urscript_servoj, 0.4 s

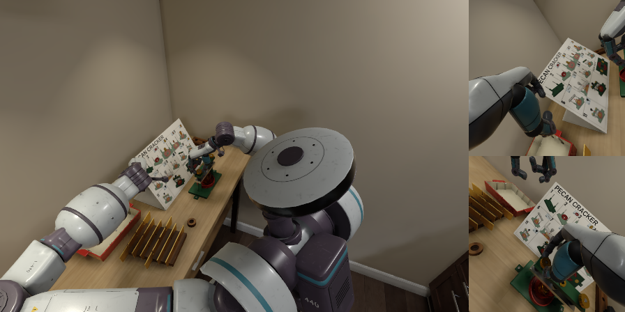R joints 77 56 -45 121 66 -74 16, 668 -188 161, 2 0 -100, 80 61 2, 8, tips 14 38 153, 31 77 154, 9 56 87. L joints 119 52 -92 123 43 -56 59, 731 80 233, 33 -7 -94, -84 43 -32, 23, tips 24 -28 133, 25 -89 136, 9 -54 93. Torso joints 454. Base. Camera -61 406 1011, 51 -59 -63, -73 -68 6
servoj([1.3518, 0.9733, -0.7813, 2.1050, 1.1542, -1.2912, 0.2840]) # right
rq_move(238) # right
set_thumb([0.014, 0.038, 0.153]) # right
set_index([0.031, 0.077, 0.154]) # right
set_middle([0.009, 0.056, 0.087]) # right
servoj([2.0772, 0.9122, -1.6119, 2.1458, 0.7530, -0.9796, 1.0249]) # left
rq_move(205) # left
set_thumb([0.024, -0.028, 0.133]) # left
set_index([0.025, -0.089, 0.136]) # left
set_middle([0.009, -0.054, 0.093]) # left
set_torso([0.454])
set_base([0.000, 0.000, 0.0000])

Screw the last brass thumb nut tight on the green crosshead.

servoj([1.3522, 0.9732, -0.7814, 2.1065, 1.1538, -1.2924, 0.2862]) # right
rq_move(233) # right
set_thumb([0.022, 0.034, 0.152]) # right
set_index([0.024, 0.082, 0.154]) # right
rq_move(206) # left
set_index([0.025, -0.089, 0.135]) # left
set_middle([0.009, -0.055, 0.092]) # left
